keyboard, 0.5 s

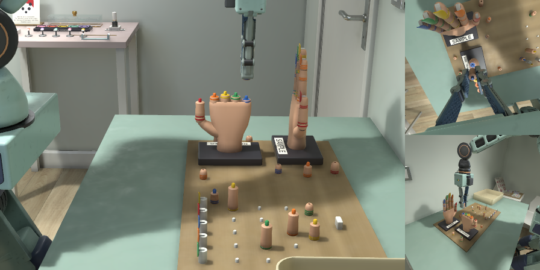R 96 328 1279, 0 100 0, 0 0 -100, 17. Base. Camera 546, 0 35 94, 100 0 0

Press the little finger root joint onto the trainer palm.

> d1 f24 x17
